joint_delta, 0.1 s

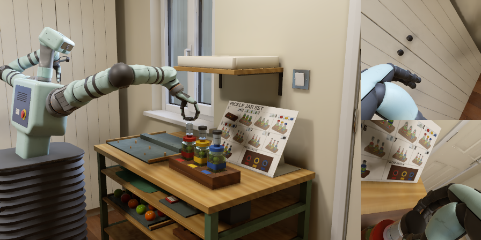R joints 122 100 -110 104 -137 95 -123, 502 -496 234, 0 1 -100, 53 -85 -1, 32, tips 12 17 104, 21 61 105, 5 61 105. L joints 125 126 -77 131 -161 155 -160, 305 467 346, 0 -1 -100, -41 -91 1, 81, tips 13 10 103, 18 -89 104, 3 -90 105. Torso joints 198. Base. Camera -505 -1668 525, 62 76 -19, 77 -63 -1

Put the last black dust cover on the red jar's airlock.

R494504498503497492506485t500507499i499496500m500496499 L500500501500500500500500 B500500500
